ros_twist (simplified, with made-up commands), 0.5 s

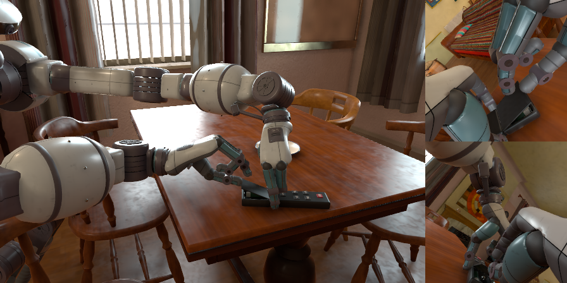R 912 -146 65, 78 5 -62, 62 5 78, 0, tips 22 47 151, 24 77 155, 9 54 93. L 993 -145 21, 10 -2 -99, -6 100 -3, 27, tips 19 -25 153, 23 -88 154, 8 -56 78. Camera 930 -784 403, -12 92 -37, 99 12 0

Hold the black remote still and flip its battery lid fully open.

right_twist: {linear: {x: 0.000, y: 0.000, z: 0.000}, angular: {x: 0.00, y: 0.00, z: 0.00}}
right_gripper: {position: 0.008}
right_thumb: {thumb_x: -0.001, thumb_y: -0.012, thumb_z: 0.003}
right_index: {index_x: 0.000, index_y: 0.000, index_z: 0.000}
right_middle: {middle_x: 0.000, middle_y: 0.000, middle_z: 0.000}
left_twist: {linear: {x: 0.000, y: 0.000, z: 0.000}, angular: {x: 0.00, y: 0.00, z: 0.00}}
left_gripper: {position: 0.012}
left_thumb: {thumb_x: 0.000, thumb_y: 0.000, thumb_z: 0.000}
left_index: {index_x: 0.000, index_y: 0.000, index_z: 0.000}
left_middle: {middle_x: 0.000, middle_y: 0.000, middle_z: 0.000}
